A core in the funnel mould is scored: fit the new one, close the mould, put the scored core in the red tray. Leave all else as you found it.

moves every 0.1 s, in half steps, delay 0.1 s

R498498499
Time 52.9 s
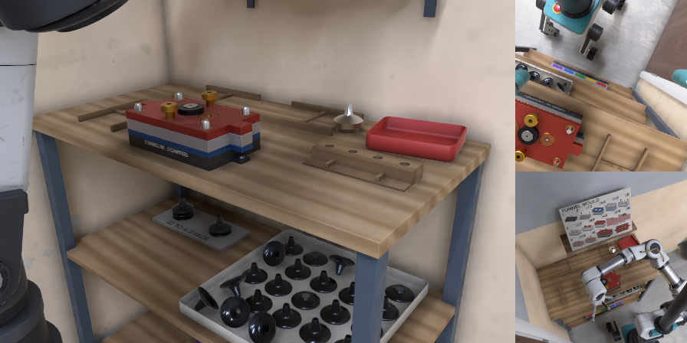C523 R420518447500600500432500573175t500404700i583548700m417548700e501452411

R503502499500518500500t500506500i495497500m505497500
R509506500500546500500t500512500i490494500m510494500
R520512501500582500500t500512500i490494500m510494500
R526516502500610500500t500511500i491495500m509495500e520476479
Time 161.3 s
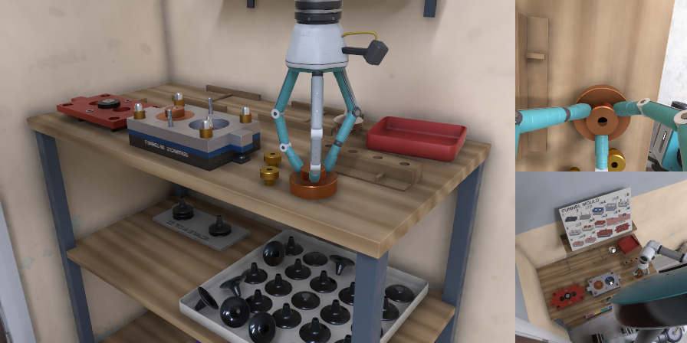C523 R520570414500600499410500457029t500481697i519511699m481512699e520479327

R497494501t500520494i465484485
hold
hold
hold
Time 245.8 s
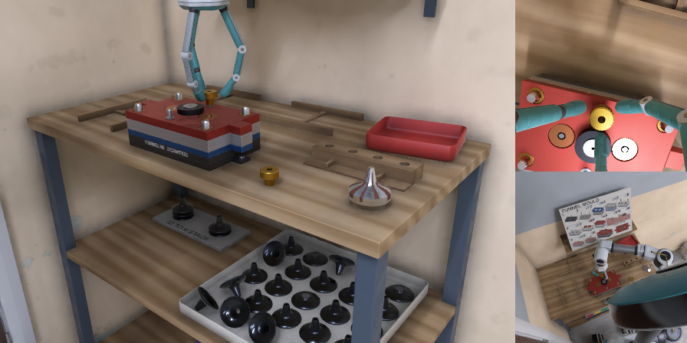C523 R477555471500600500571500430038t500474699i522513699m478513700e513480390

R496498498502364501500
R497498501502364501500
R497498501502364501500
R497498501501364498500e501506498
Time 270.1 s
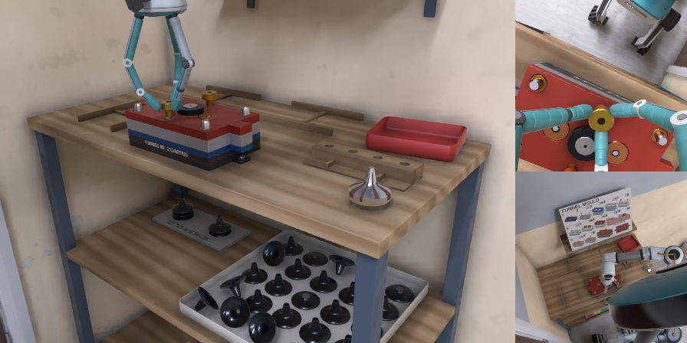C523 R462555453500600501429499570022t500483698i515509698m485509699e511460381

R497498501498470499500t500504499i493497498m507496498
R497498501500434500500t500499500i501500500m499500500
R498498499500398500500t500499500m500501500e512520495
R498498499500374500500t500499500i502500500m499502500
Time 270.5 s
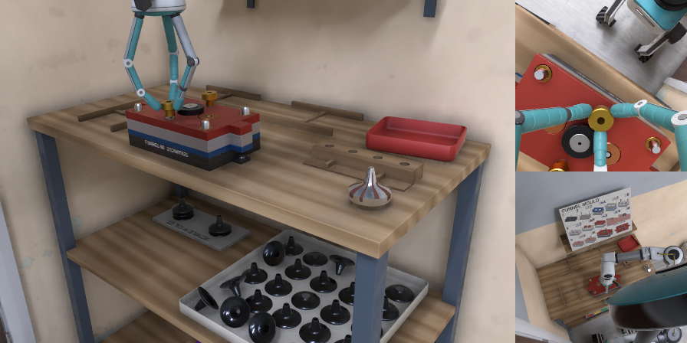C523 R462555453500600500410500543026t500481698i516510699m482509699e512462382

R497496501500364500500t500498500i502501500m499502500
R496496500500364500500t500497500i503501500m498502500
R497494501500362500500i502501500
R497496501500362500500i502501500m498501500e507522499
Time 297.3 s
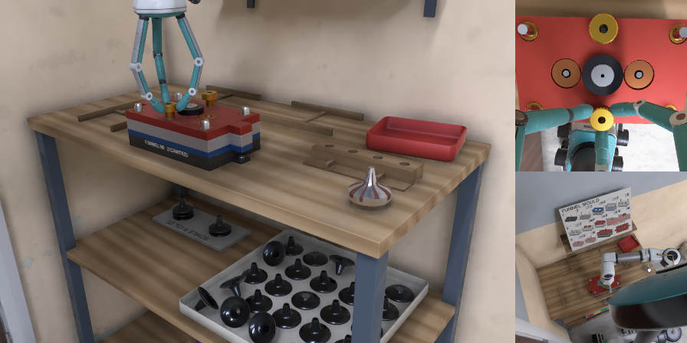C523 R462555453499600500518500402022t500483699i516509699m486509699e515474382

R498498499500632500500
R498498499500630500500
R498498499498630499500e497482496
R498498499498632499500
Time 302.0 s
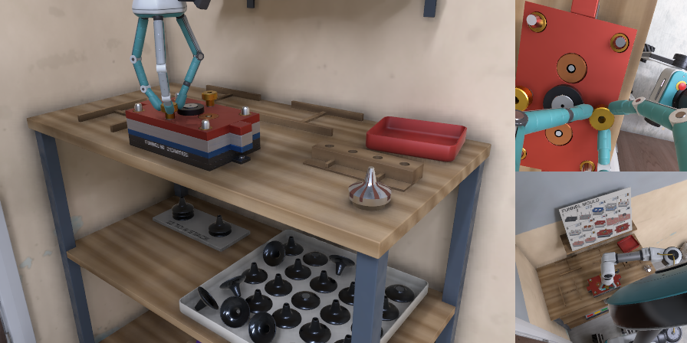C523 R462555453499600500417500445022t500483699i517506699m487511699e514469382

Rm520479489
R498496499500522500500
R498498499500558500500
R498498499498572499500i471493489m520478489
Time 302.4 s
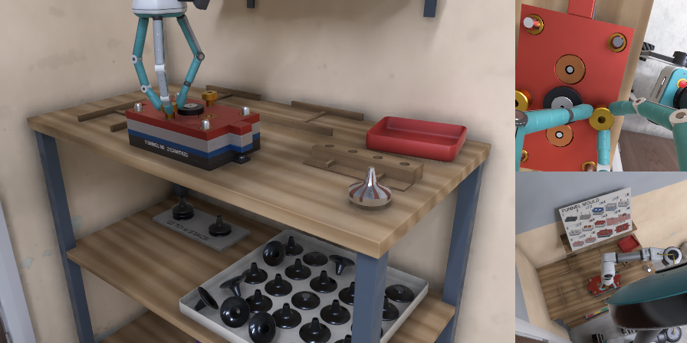C523 R462555453499600500411500455022t500483699i517507699m487511699e514469382

R498496499498552499500
Ri470495489m519476489
R496496498500508500500
Ri469496489m519475489
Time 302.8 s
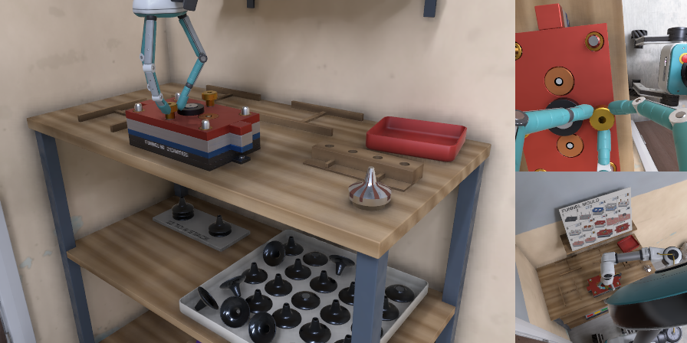C523 R462555453500600500403500476022t500484699i517506699m487511699e514468382

hold
Ri468497489m519474489
R496496498500500500500t500510497i485497496m511488496
R496496498500496500500t500501500i500499500m501501500
R496496498500494500500t500499500i501500500m500502500
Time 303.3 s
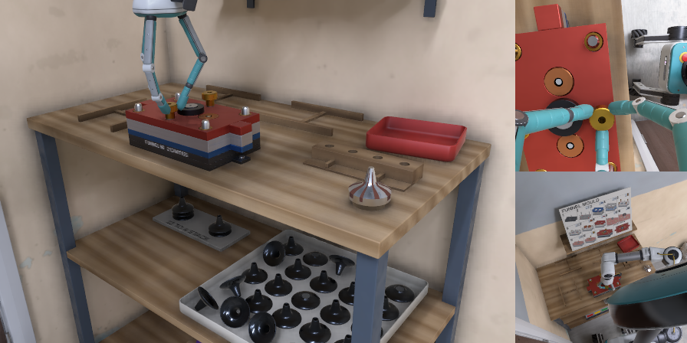C523 R462555453500600500403500476022t500483699i517506699m486510699e514468382

R496496498500492500500t500499500i501501500m499501500
R496496498500492500500t500499499i501502499m499501499
R497496501500492500500
R497492501500494500500
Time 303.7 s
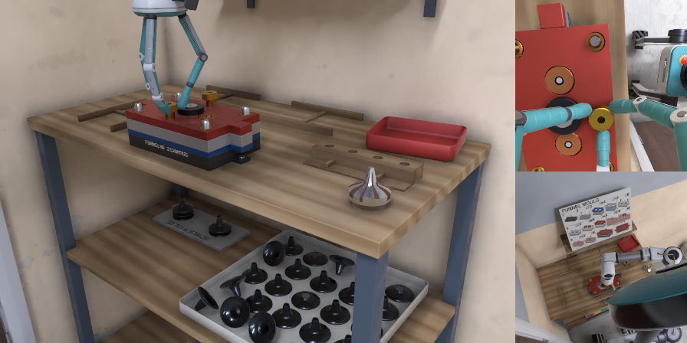C523 R462555453499600500404499472027t500481699i519507699m484512699e514468382

R497484501500496500500
R503472495i499500500
R513458489
R534458475t500499501i499501501m499499501
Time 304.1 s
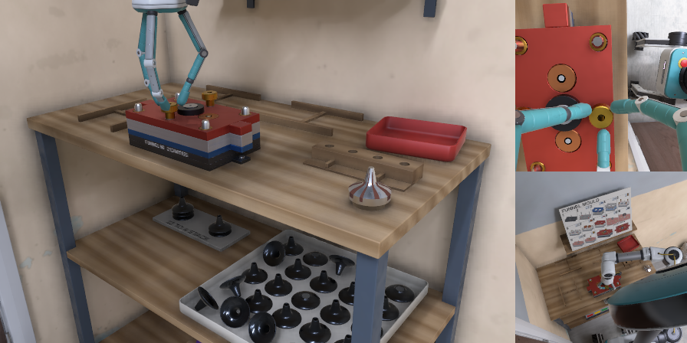C523 R462552452499600500405499469028t500481698i519508698m484513699e514467380

R557470460503500499500i500502501e522494425
R580486447t500498501i500502501m498498501e528504401
R596500435504500502500m499499500
R603506430504500502500i500501500
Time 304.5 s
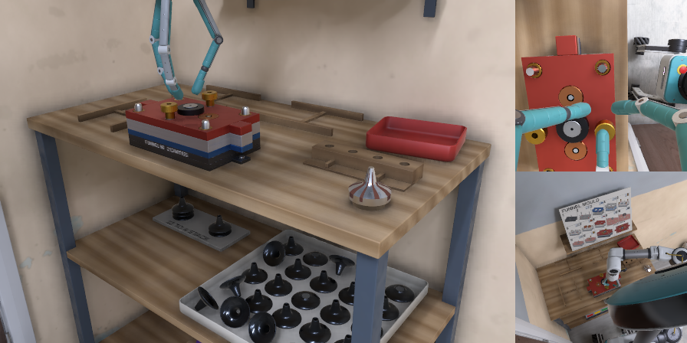C523 R473548445499600502405500469029t500479700i519510699m482511700e518467365

R607510428
R605514427503500499500
R604514428503500499500e506534383
R606516429504500500500e498532388
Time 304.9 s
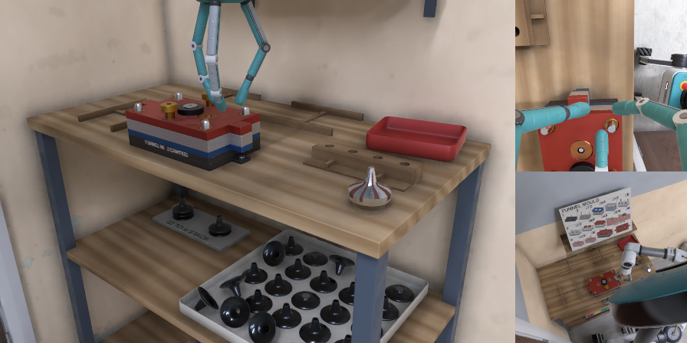C523 R492550433498600504405499469030t500479700i519510699m482511700e521473343

R607514428e493532390
R607516428504500502500e489534401
R608514428e485532408
R606514429504500500500e482530411
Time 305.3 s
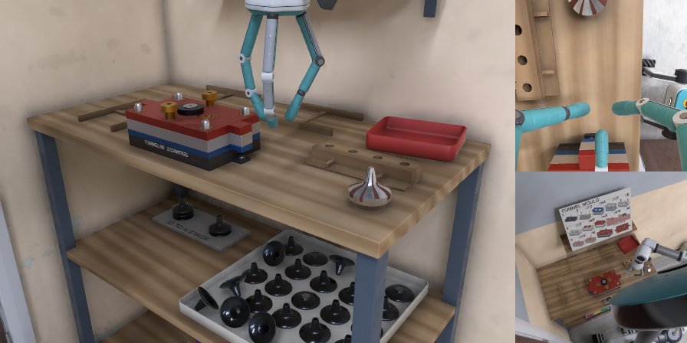C523 R511553420497600507405499469030t500479700i519510699m482511700e519478325

R605514427
R599514433503500499500
R588510441503500499500
R568508453
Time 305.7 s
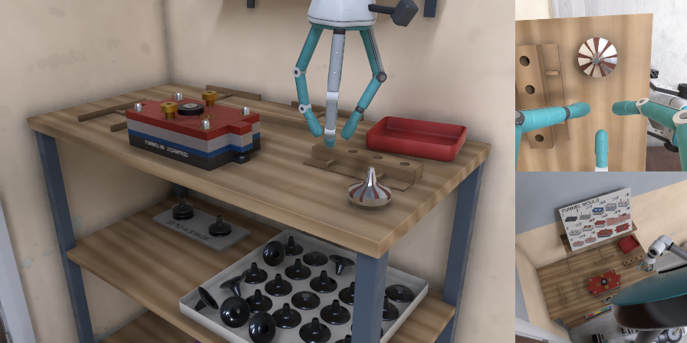C523 R529556408496600509405499469030t500479700i519510699m482511700e516483313

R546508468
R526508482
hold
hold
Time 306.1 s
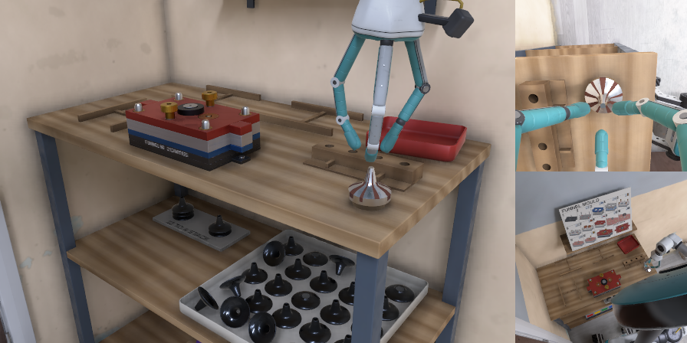C523 R538558403496599510405499469030t500479700i519510699m482511700e515485310

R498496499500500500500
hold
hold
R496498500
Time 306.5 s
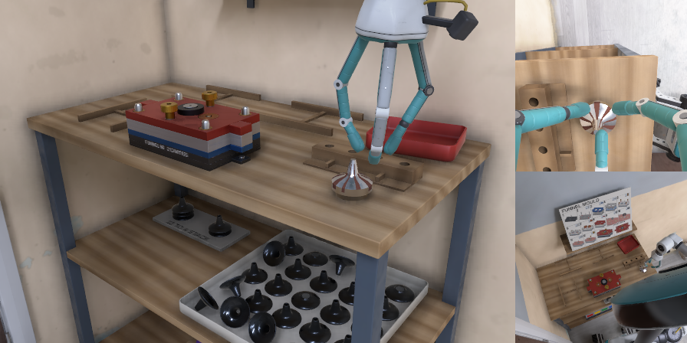C523 R538558402496599509405499469030t500479700i519510699m482511700e515485310

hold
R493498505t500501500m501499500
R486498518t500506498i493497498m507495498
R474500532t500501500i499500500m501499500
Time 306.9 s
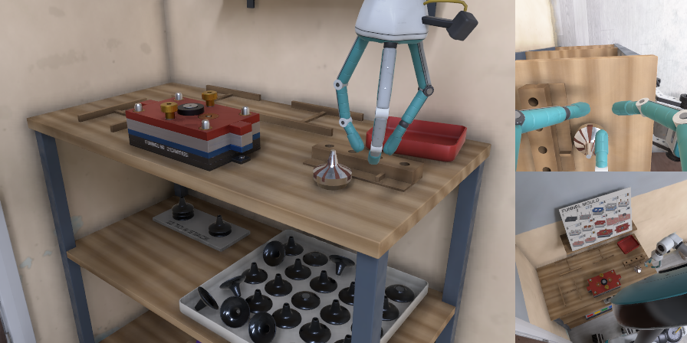C523 R537558403496599510405499469029t500479700i519510699m482511700e515485311

R465502545t500503499i496498499m504497499
R464504547t500509497i489494496m511493496e512490533
R471510537t500500501i500500501m499501501
R481518524i504502502m495503502
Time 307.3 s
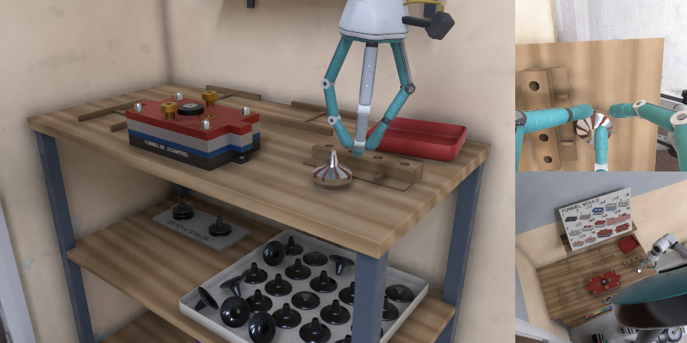C523 R532559410496599509405499469009t500488697i509505696m492504697e517483317

R490528510t500494502
R495534504
R497534501
R496528500
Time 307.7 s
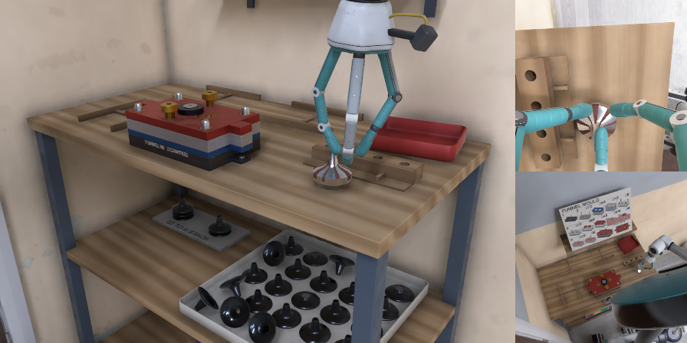C523 R531564412496599509405499469024t500482699i516509699m484509700e518484318

R496516500
hold
R498500499
hold
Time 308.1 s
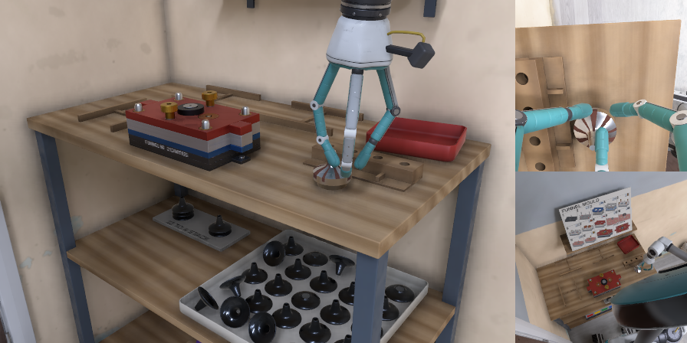C523 R531567412496599509405499469024t500481699i516509699m485510700e518485318

hold
Rm499499500
hold
R499496502
hold
Rm498499499
hold
R497498501m498498500
hold
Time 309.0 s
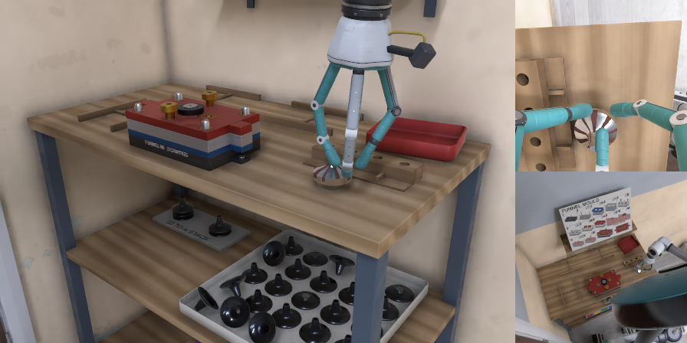C523 R531567412496599510405499469024t500481699i516509699m485510699e518485318

Rt500501500i499499500
Rt500505500i496498500m504496500
Rm507495500
Rt500505500i496498500m503497500
Rt500505500i496498500m504498500
Rt500501500i498499500m501500500
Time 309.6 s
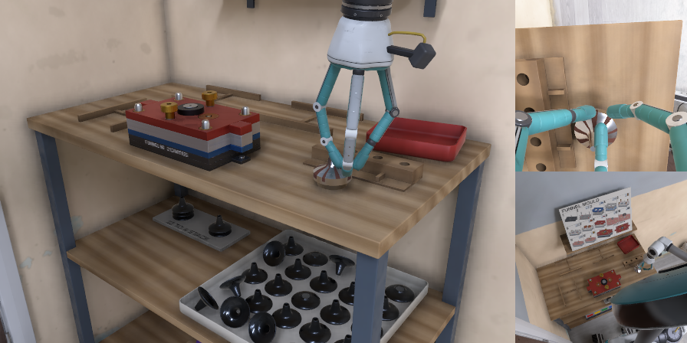C523 R531567412496599510405499469012t500487699i511507699m490506699e518485318

Rt500510496i486492494m515492494
Rt500501500i499499500m501500500
Rt500511496i488493495m512493495
Rt500506498i492496497m507496497
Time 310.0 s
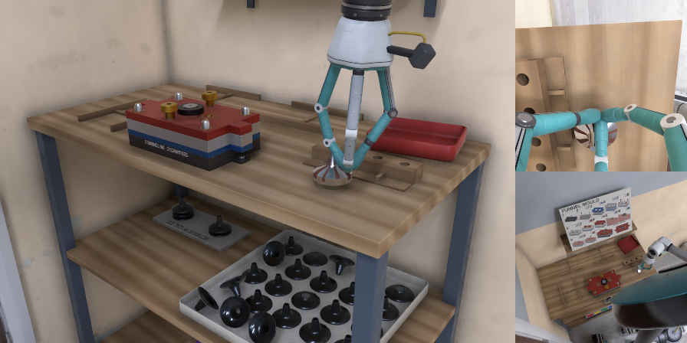C523 R531567412496599509405499469000t500493698i506503698m495503698e518485318

Rt500498501i501501501m499501501
Ri503502502m496502502
Rt500497502m497502502
hold
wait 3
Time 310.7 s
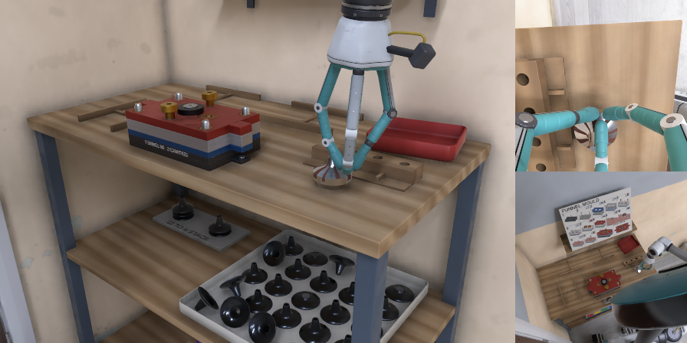C523 R531567412496599509405499469006t500490700i508504699m492505700e518485318

hold
R496484498t500496500i504502500m496502500
R496468500t500491500i509505500m491505500
R495454502t500489500i510506500m490506500
R493450505m493504500
R486458518
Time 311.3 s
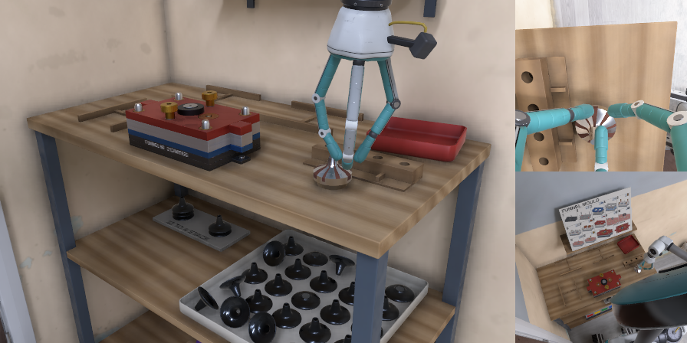C523 R531562412496599510405499469026t500480700i517509700m483510700e518484318

R480470530
R476486537
R478494533
R484498521
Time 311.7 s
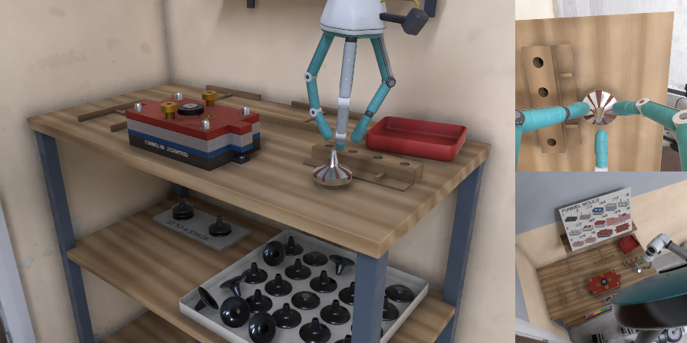C523 R528558417496599509405499469030t500479700i519511700m482511700e519482323

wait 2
R497496501
hold
R497498501t500503500i497499500m503498500
R498510499t500508498i492495498m508495498e499500497
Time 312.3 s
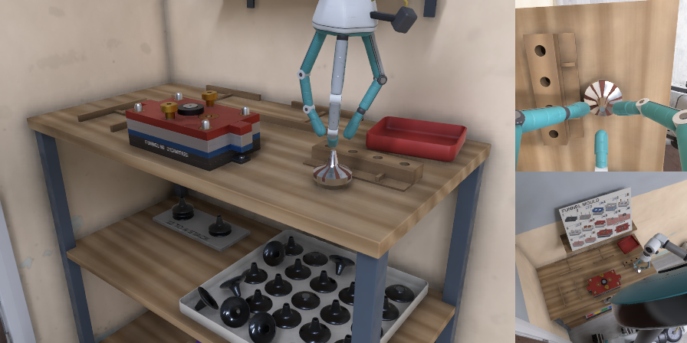C523 R527558419496599509405499469030t500479700i518511700m482511700e519482324

R498522499t500502500i498499500m502499500
R498532499
R498536499
R497534501
